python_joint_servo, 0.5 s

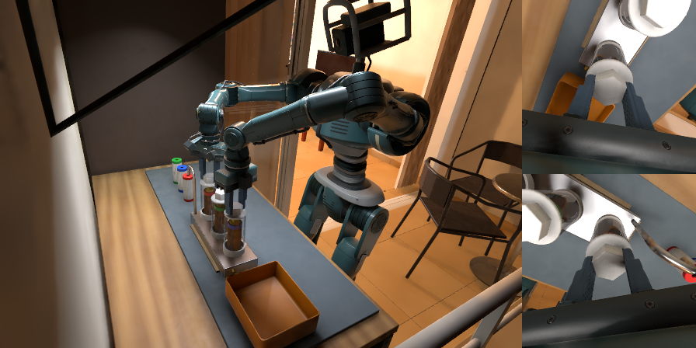R joints 85 27 -87 87 -94 90 -161, 504 -102 209, 0 0 -100, 65 -76 0, 36. L joints 114 17 -130 86 -62 62 161, 504 97 208, 0 0 -100, -96 -29 0, 35. Torso joints 483. Base. Camera 824 744 671, -47 -77 -44, -87 49 7
right.servo_j([1.489, 0.468, -1.520, 1.511, -1.643, 1.579, -2.808])
right.gripper.move(0.036)
left.servo_j([1.990, 0.293, -2.269, 1.505, -1.075, 1.080, 2.804])
left.gripper.move(0.035)
torso.move(0.483)
base.move(0.000, 0.000, 0.000)

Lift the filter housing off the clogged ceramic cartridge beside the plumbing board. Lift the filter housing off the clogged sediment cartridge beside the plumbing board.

right.servo_j([1.485, 0.472, -1.514, 1.514, -1.640, 1.581, -2.697])
right.gripper.move(0.049)
left.servo_j([1.979, 0.297, -2.253, 1.498, -1.087, 1.097, 2.699])
left.gripper.move(0.049)
